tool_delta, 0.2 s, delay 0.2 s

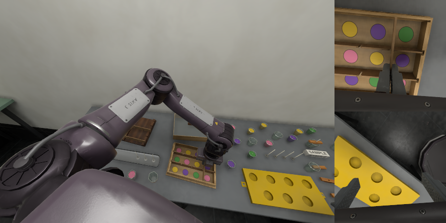R 561 550 17, 0 100 0, -80 0 -59, 110. L 196 651 244, 2 100 6, 97 0 -25, 2. Base. Head 32 46. Camera 1565, 0 73 69, 100 0 0

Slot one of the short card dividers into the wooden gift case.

R500500500 L500500513500497500498 B500500500
